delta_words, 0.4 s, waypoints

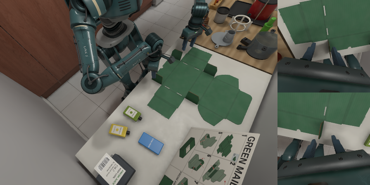R 41 600 462, 4 100 3, -22 4 -97, 49. L 250 600 643, -5 100 -7, -87 -8 -49, 50. Base. Camera 710, -7 87 49, 100 8 0

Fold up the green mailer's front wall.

R right 33 down 1 away 34 tipnear 2 ccw 18 open 54 L right 25 near 49 tipnear 2 cw 17 tipright 1 open 50
